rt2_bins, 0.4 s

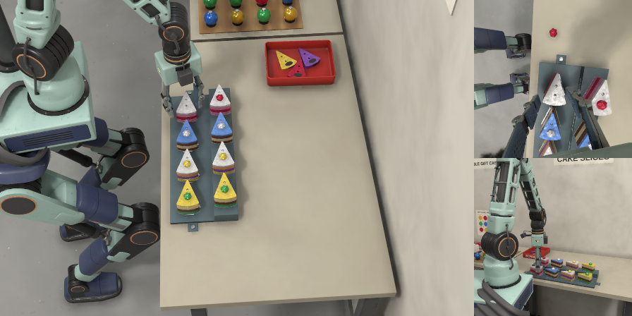R 326 -63 56, 0 0 -100, 98 21 1, 61. Base. Camera 248 -1153 1365, 11 56 -82, 98 -21 -2

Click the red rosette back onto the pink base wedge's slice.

0 129 137 150 128 128 128 161 128 128 128
